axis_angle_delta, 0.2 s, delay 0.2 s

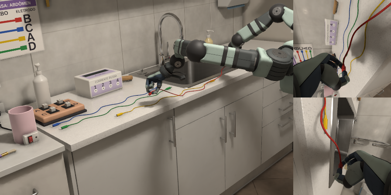R 650 -141 72, 21 -67 -71, 95 31 -1, 2, tips 15 28 90, 15 47 92, 5 39 51, -9 36 47. L 569 460 71, -9 55 -83, -98 -21 -4, 2, tips 15 -29 90, 16 -48 92, 5 -38 52, -8 -36 47. Base. Camera -767 1359 614, 79 -52 -33, -57 -82 -8

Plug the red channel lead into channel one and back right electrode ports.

right position: -0.2 4.6 2.7; rotation: 0.07 0.11 0.99 16.7; gripper: 0.0; thumb: 0.1 0.9 -0.5; index: 0.2 -1.0 -0.6; middle: 0.0 0.0 0.1; ring: 0.0 0.0 0.0
left position: 0.9 -2.0 3.2; rotation: -0.88 -0.37 0.29 16.9; gripper: 0.0; thumb: 0.1 -0.9 -0.5; index: 0.2 0.9 -0.5; middle: 0.0 0.0 0.1; ring: 0.0 -0.1 -0.1
